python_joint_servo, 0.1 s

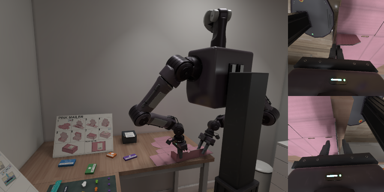R joints -32 18 2 102 -61 -40 -23, 241 -161 49, 7 45 -89, -100 9 -3, 40. L joints 26 32 -83 99 -45 -49 30, 252 23 45, 4 -18 -98, 99 -9 6, 2. Torso joints 931. Base. Camera -472 677 602, 88 -45 -15, -45 -89 2
right.servo_j([-0.557, 0.320, 0.039, 1.787, -1.060, -0.693, -0.404])
right.gripper.move(0.040)
left.servo_j([0.446, 0.558, -1.449, 1.728, -0.779, -0.857, 0.527])
left.gripper.move(0.002)
torso.move(0.931)
base.move(0.000, 0.000, 0.000)

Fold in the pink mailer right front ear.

right.servo_j([-0.504, 0.362, 0.122, 1.640, -1.209, -0.463, -0.418])
left.servo_j([0.446, 0.553, -1.446, 1.723, -0.789, -0.856, 0.531])
left.gripper.move(0.000)
